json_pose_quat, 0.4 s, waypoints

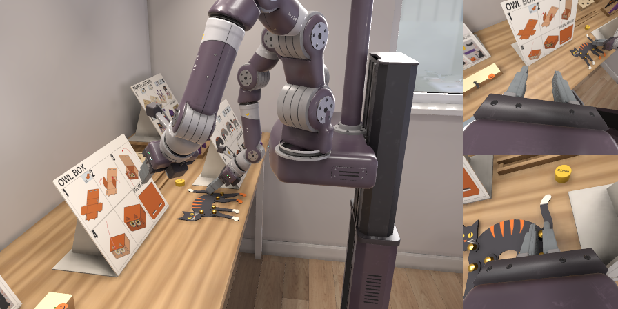R 396 -278 828, 73 -1 -68, 0 -100 1, 14. L 370 328 1134, 54 -51 -67, -69 -72 0, 50. Base. Camera 52 1136 1478, 17 -93 -33, -98 -18 0
{"right": {"position": [0.396, -0.278, 0.828], "rotation": [0.004, 0.916, -0.001, 0.400], "gripper": 0.014}, "left": {"position": [0.370, 0.328, 1.134], "rotation": [0.153, 0.848, -0.339, 0.377], "gripper": 0.050}, "base": [0.000, 0.000, 0.000]}

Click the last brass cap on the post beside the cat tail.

{"right": {"position": [0.396, -0.278, 0.826], "rotation": [0.003, 0.918, -0.002, 0.396], "gripper": 0.000}, "left": {"position": [0.370, 0.327, 1.134], "rotation": [0.153, 0.849, -0.339, 0.376]}}
